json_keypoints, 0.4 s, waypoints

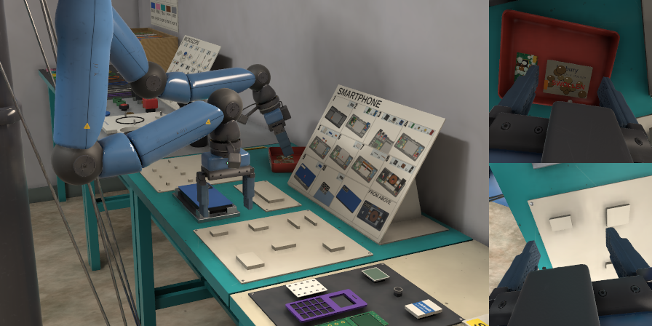R 329 -196 68, 0 0 -100, 100 0 0, 94. L 683 191 57, 36 -15 -92, -39 -92 0, 84. Base. Camera -170 -1396 585, 39 87 -31, 91 -41 0
{"right": {"points": [328.2, -195.5, 187.9, 271.5, -196.0, 67.7, 385.5, -195.9, 68.0]}, "left": {"points": [639.5, 209.0, 167.2, 662.3, 142.9, 56.6, 702.9, 239.0, 56.7]}, "base": [0.0, 0.0, 0.000]}

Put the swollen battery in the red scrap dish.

{"left": {"points": [638.2, 208.2, 176.3, 658.8, 138.2, 65.3, 702.1, 243.6, 65.4]}, "base": [0.2, 0.1, 0.000]}
